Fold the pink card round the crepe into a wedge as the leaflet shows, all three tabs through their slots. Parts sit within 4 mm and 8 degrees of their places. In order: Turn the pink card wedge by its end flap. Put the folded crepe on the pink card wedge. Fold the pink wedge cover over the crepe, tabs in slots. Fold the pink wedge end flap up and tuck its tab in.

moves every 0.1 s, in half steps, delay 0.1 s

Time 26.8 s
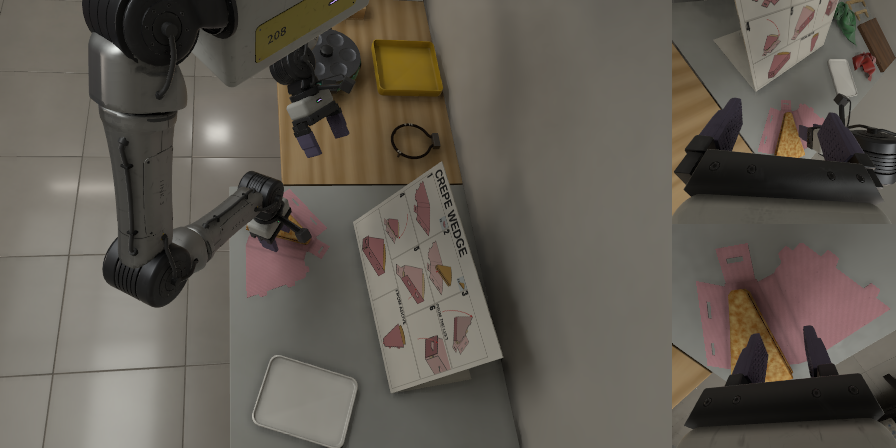C563 R502785378521597490457500410037e452699325 L528740417548559436439471427094e530687520

R478502435503492510463 L489580509503508503500
R478500435505492509500 L486598511504510505460
R475500435505492509500 L484610513505512506460
R475500435505492509500 L483614514507514505460
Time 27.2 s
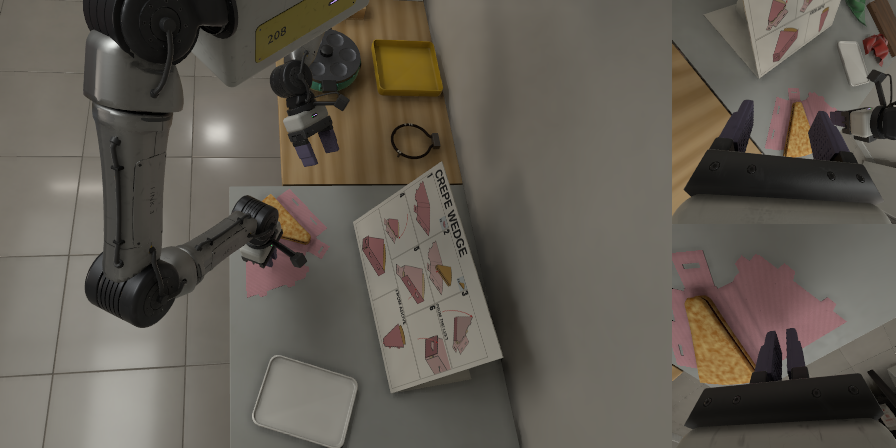C563 R497785364515599494462500408001e449692316 L525759419542562434435471430060e532691516

R478502435503492510500 L483612511505512503460
R477502434503492510500 L478598502504510505460
R475502435505492509500 L472584491504508505460
R478508441503492507500 L467564478503504503467
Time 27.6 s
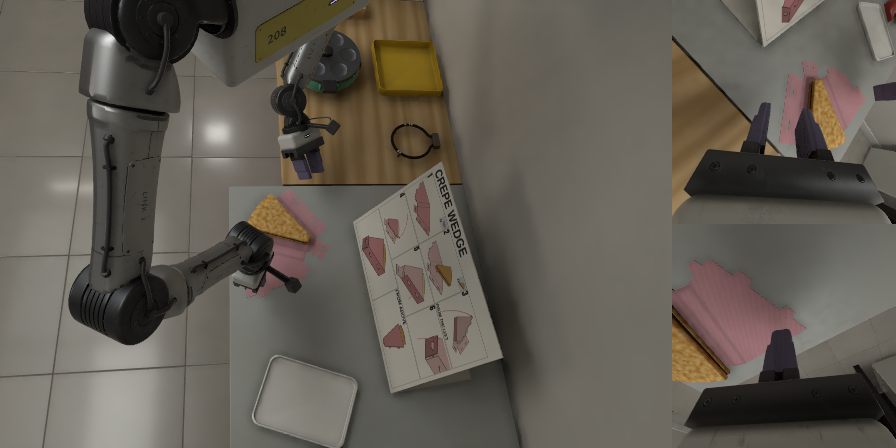C563 R492786351508600497467500406000e448684308 L521780419536565433430471435024e532698507

R483518447502494506500 L462548469
R489532465501496504500 L467536472
R494540479 L475528479
R498536494 L486524489
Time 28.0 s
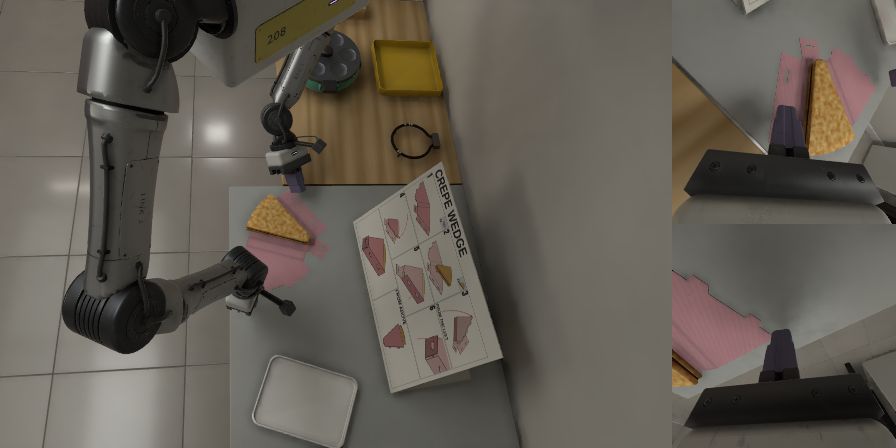C563 R490792343505600498470500405000e449683307 L514789414535565433430471435000e527703497

R499528498 L493522495
R499520498 L496520495
R500516500 L497518497
R500510500
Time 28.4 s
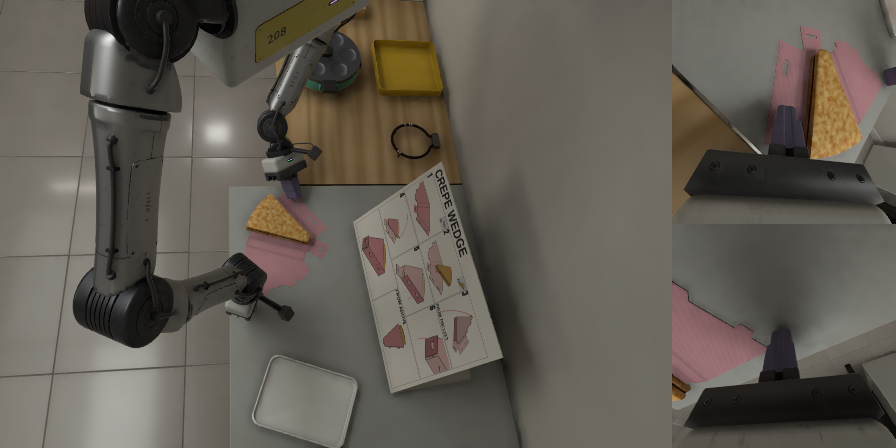C563 R489796343505600498470500405000e451686309 L513793413535565433430471435000e527704493

L500506500
hold
R500504500500500500500
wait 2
R503502507
R504500515 L500506500
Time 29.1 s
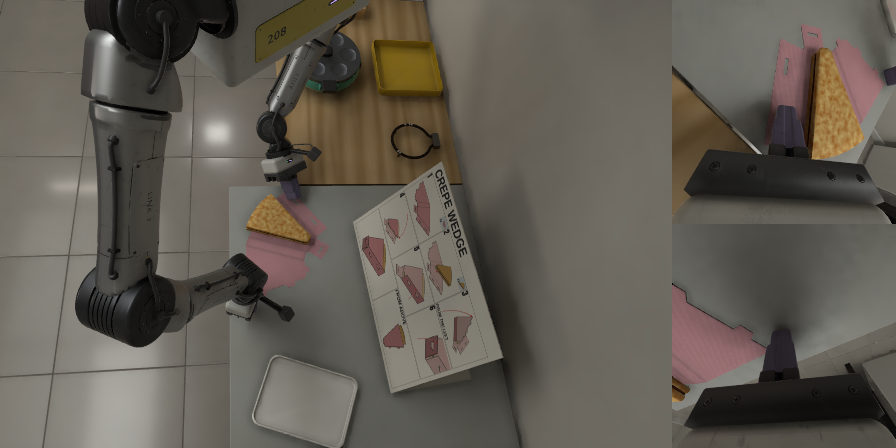C563 R489796343504600499470500405000e451686309 L513793413535565433430471435000e527704493

R505500519
R503500513
hold
hold
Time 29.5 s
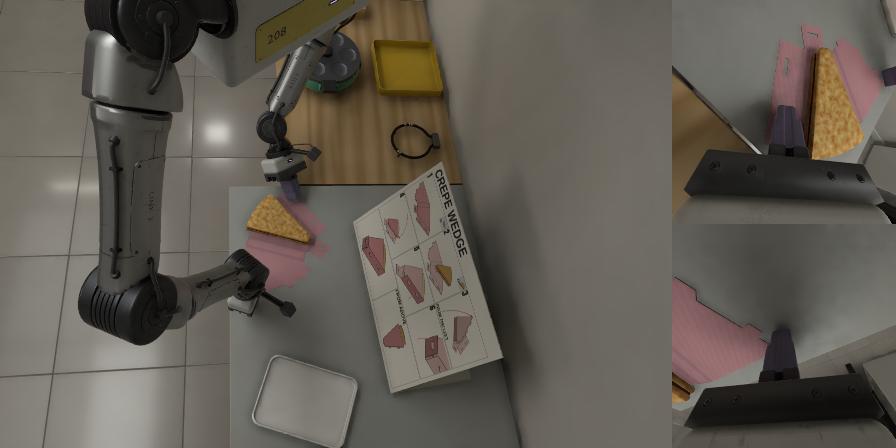C563 R490796345505600498470500405000e451687310 L513793413535565433430471435000e527704493

R499496506
R499490506
R499482506
R501476507
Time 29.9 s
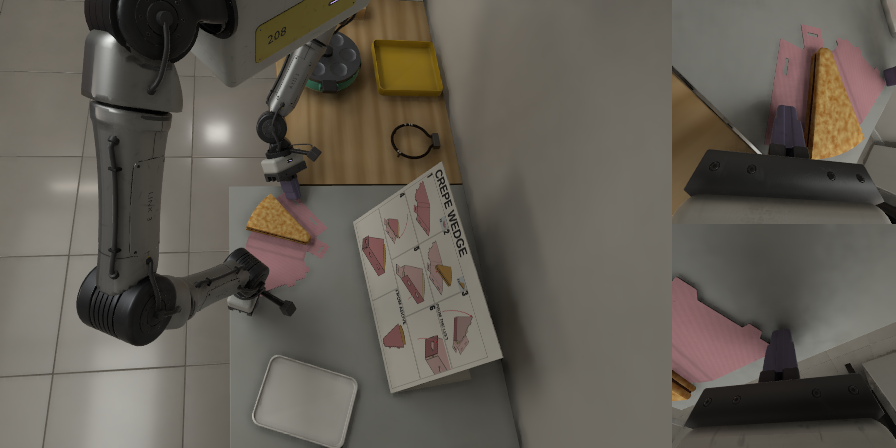C563 R490795345505600498470499405000e451686309 L513793413535565433430471435000e527704493

R500468510
R503460513
R505450519
R506444526
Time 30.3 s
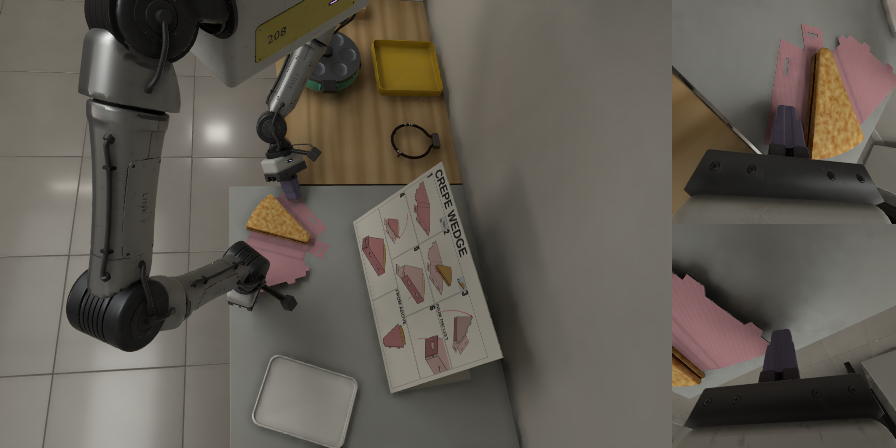C563 R490787347505600498470499404000e449682306 L513793413536565433430471435000e527704493

R508442535
R510442544
R510444551
R513448557
